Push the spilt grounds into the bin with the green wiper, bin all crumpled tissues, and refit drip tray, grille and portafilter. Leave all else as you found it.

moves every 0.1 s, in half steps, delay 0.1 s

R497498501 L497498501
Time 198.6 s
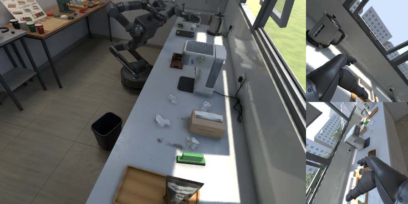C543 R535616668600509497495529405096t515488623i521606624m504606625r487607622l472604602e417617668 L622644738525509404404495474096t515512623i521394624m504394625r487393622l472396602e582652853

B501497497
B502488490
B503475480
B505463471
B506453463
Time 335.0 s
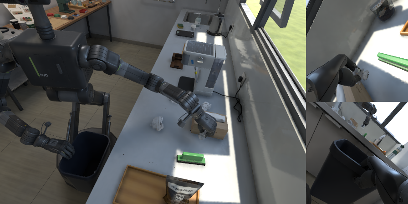C543 R399727376542591494590458487001t515538624i521554625m505553625r487555620l473561608e292677418 L577670376521596517417508555000t515463624i524451625m506451626r490457556l478458551e511648448

hold
hold
hold
hold
Rt502532484i499488495m500489493
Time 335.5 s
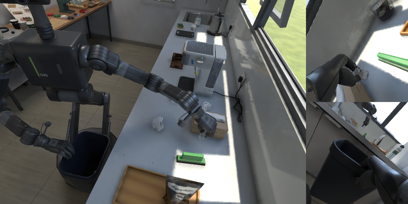C543 R399727376542591494590458487001t515538624i521554625m505553625r487555620l473561608e292677418 L577670376521596517417508555000t515463624i524451625m506451626r490457556l478458551e511648448

hold
hold
hold
hold
hold
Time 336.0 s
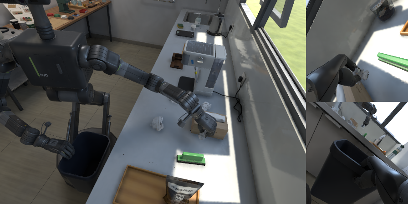C543 R399727376542591494590458487001t515538624i522554625m503553625r487555620l473561608e292677418 L577670376521596517417508555000t515463624i524451625m506451626r490457556l478458551e511648448

hold
hold
hold
hold
hold
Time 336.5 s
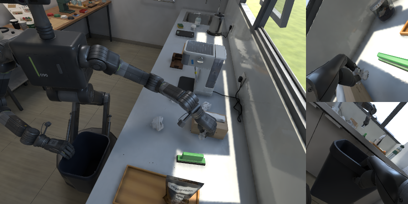C543 R399727376542591494590458487001t515538624i522554625m503553625r487555620l473561608e292677418 L577670376521596517417508555000t515463624i524451625m506451626r490457556l478458551e511648448

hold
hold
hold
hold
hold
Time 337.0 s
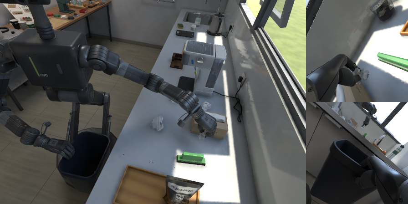C543 R399727376542591494590458487001t515538624i522554625m503553625r487555620l473561608e292677418 L577670376521596517417508555000t515463624i524451625m506451626r490457556l478458551e511648448

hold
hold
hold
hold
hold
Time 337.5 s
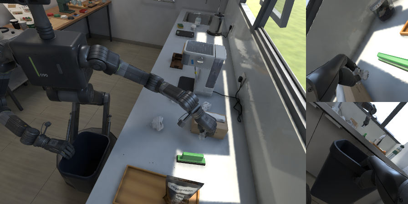C543 R399727376542591494590458487001t515538624i522554625m503553625r487555620l473561608e292677418 L577670376521596517417508555000t515463624i524451625m506451626r490457556l478458551e511648448

L491498499500504500500
L480498502502510501500
L466498506502520501500
L454498508502528501500e485512538
L447500511502534501500
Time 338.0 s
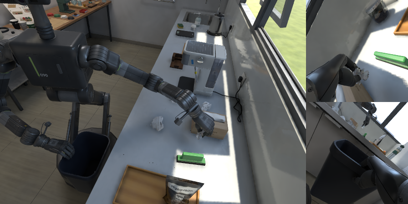C543 R399727376542591494590458487001t515538624i522554625m503553625r487555620l473561608e292677418 L572670377522596515423508564000t515463624i524451625m506451626r490457556l478458551e509651453

L445498512503536502500
Rt503532484r501496498 L445498512503536502500
L443498511503536499500
L443500511502536501500
L443500511503536502500
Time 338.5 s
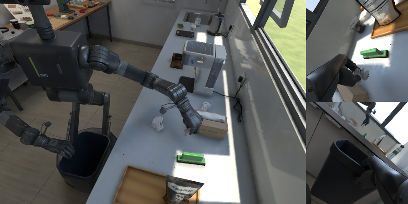C543 R399727376542591494590458487001t515538624i522554625m503553625r487555620l473561608e292677418 L558670380526596509449506586000t515463624i524451625m506450626r490457556l478458551e503654463

L445500512503534502500
L445498512503536502500
L443498511503536502500
L444500509503536502500
L446500510503536502500
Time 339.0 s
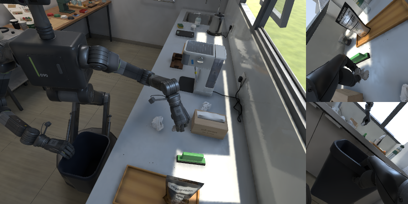C543 R399727376542591494590458487001t515538624i522554625m503553625r487555620l473561608e292677418 L542671384527596503481502598000t515462624i524451625m506450626r490457556l478458551e498655472

L443500511503536502500
L438500508501532505500
L430502501499528509500
L419506492501522514500e490500513
L409508486501516519500
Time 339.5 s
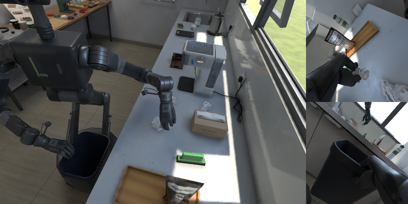C543 R399727376542591494590458487001t515538624i522554625m503553625r487555620l473561608e292677418 L525671386523597496511501599000t515462624i524451625m506450626r490457556l478458551e495655477

L403508484500512521500
L403508481499510522500
L401508480499510525500
L402508483499512525500
L400508482499512525500
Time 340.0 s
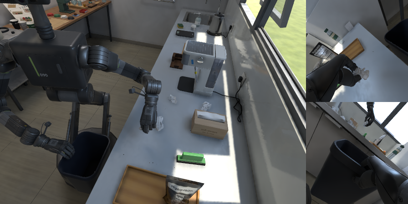C543 R399727376542591494590458487001t515538624i522554625m503553625r487555620l473561608e292677418 L498674381502600495522505597000t514462624i524451625m506450626r490457556l478458551e492659475

L401510480499510522500
L406514476499510522500
L412516472498512524500
L414522473498512524500
L410528476499510522500
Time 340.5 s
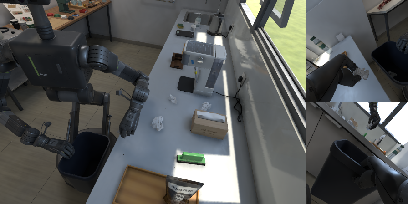C543 R399727376542591494590458487001t515538624i522554625m503553625r487555620l473561608e292677418 L471678375479598494531512594000t514462624i524451625m506450626r490457556l478458551e489664471

L404532482500510521500
L401536487500510521500
L402540490499510522500e453536494
L406542492498508520500e448536493
L412544488498508520500e451532493
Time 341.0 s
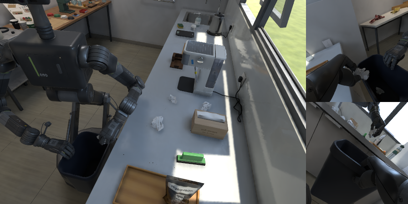C543 R399727376542591494590458487001t515538624i522554625m503553625r487555620l473561608e292677418 L445688372459591497536519591000t514462624i524451625m506450626r490457556l478458551e479673467

L423544486499508518500e458528489
L444534489499506513500e468520491
L465520493499504509500
L484510495
L495502497
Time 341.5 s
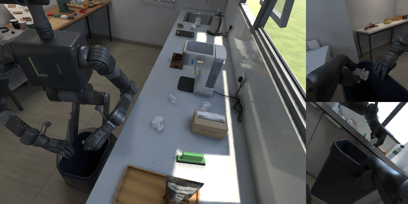C543 R399727376542591494590458487001t515538624i522554625m503553625r487555620l473561608e292677418 L429697369448586499539525589000t514462624i524452625m506450626r490457556l478458551e472678465

hold
hold
hold
hold
L501500498
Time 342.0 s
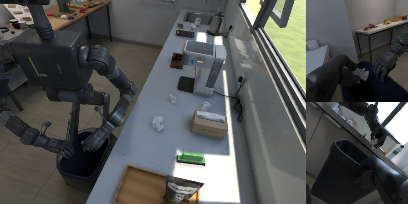C543 R399727376542591494590458487001t515538624i522554625m503553625r487555620l473561608e292677418 L428697369448585499539525589000t514462624i524452625m506450626r490457556l478458551e472678465

hold
hold
L500500500
hold
hold
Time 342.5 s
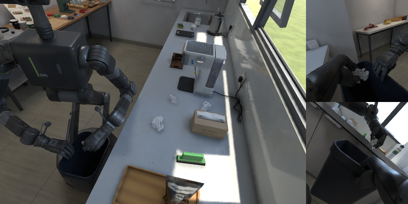C543 R399727376542591494590458487001t515538624i522554625m503553625r487555620l473561608e292677418 L428698369448585499539525589000t514462624i524452625m506450626r490457556l478458551e472678465

Rt503533483i498487495m502488494
hold
hold
Rt503532483m499490494
hold
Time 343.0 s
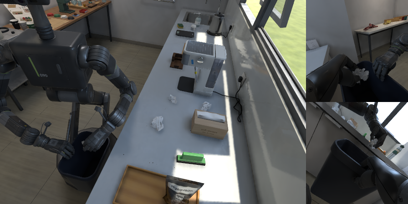C543 R399727376542591494590458487000t516538624i521554625m507553625r487554620l473561608e292677418 L428698369448585499539525589000t514462624i524452625m506450626r490457556l478458551e472678465

hold
hold
hold
Rt503532484i499486494m501489494
Lt503478492i498504498m499505496r500501502l500501501
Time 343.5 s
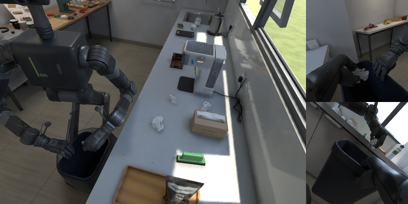C543 R399727376542591494590458487000t516538624i521555625m504553625r487554619l473561608e292677418 L428698369448585499539525589000t514462624i524452625m506450626r490457556l478458551e472678465

Lt501514503i502474504m501473503r500503503l501502503
Lt501544500i503452501m500456501r500502508l501502507
Lt501550499i499450498m500452498r500501505l500501505
Lt500540496m499468497l500501503
Lt500516497i497486497m500484497r500500502l500500502
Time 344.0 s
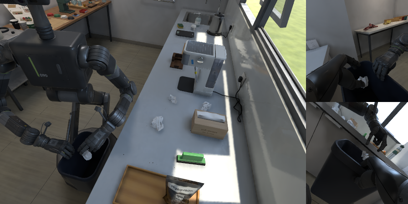C543 R399727376542591494590458487000t516538624i521554625m507553625r487554619l473561608e292677418 L428698369448585499539525589083t516502626i526403627m506405627r490459563l478461557e472678465

Lm500495499
Lr500500502
Lr500500502l501500501
hold
hold
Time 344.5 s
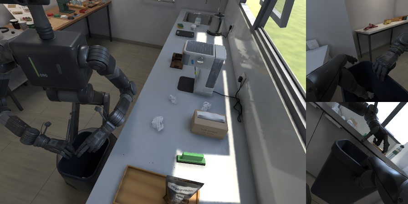C543 R399727376542591494590458487000t516538624i521554625m507553625r487554619l473561608e292677418 L428698369448585499539525589096t515511623i524396625m506396625r490460565l479461559e472678465

L499498497
L502494497
L506486497
L517464494
L528442491
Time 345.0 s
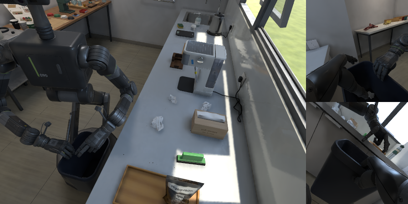C543 R399727376542591494590458487000t516538624i521554625m507553625r487554619l473561608e292677418 L430695369448585499539525589096t515511623i524396625m506396625r490460566l479461559e474677464

L542432492502498501500
L553432496502492501500e535484488
L568446502503484502500e520484509
L579468511507476504500
L587484518508470507500
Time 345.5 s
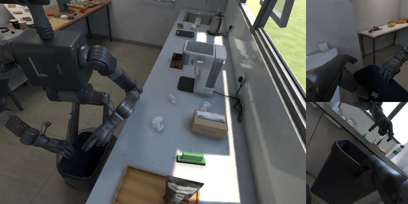C543 R399727376542591494590458487000t516538624i521554625m507553625r487554619l473561608e292677418 L445679368447585496530524592096t515511623i524396625m506396625r490460566l479461559e482673465

L590492520508468507500
L592496521509466505500
L592498521510466506500
L592496521510464506500e486492529
L591496522509464505500
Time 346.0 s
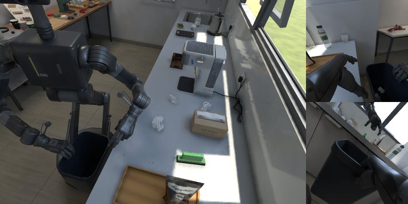C543 R399727376542591494590458487000t516538624i521554625m507553625r487554619l473561608e292677418 L470677374445582485498517599096t515511623i524396625m506396625r490460566l479461559e479669476

L581496528507466504500
L570496538507466504500
L556496551505464503500
L546496561504464500500
L539496564503464499500
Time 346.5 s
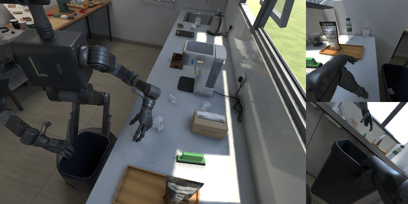C543 R399727376542591494590458487000t516538624i521554625m507553625r487554619l473561608e292677418 L491676385449581471464510593096t515511623i524396625m506396625r490460566l479461559e470666486

L535496567503464499500
L537496568504464500500
L535494567504466500500
L535496567504464500500
L535496567503464499500
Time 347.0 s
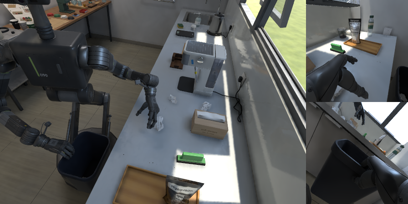C543 R399727376542591494590458487000t516538624i521554625m507553625r487554619l473561608e292677418 L502675403461582458435508576096t515511623i524396625m506396625r490460566l479461559e453662496

Ri499487495m498489493 L536496565502464501500
L535496567503464502500e458464533
L535496564504466500500e467442546
L533496558503468499500e472436544
L525496545503476499500e479450532
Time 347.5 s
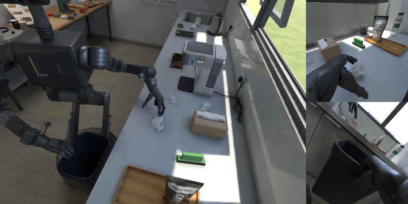C543 R399727376542591494590458487000t516538624i521555625m503552625r487553619l473561608e292677418 L513675421476583450413506550096t515511623i524396625m506396625r490460566l479461559e442651506

Rt502532483m502490494 L515496527502484501500e487470518
L507498511500492500500e492484509
hold
hold
hold
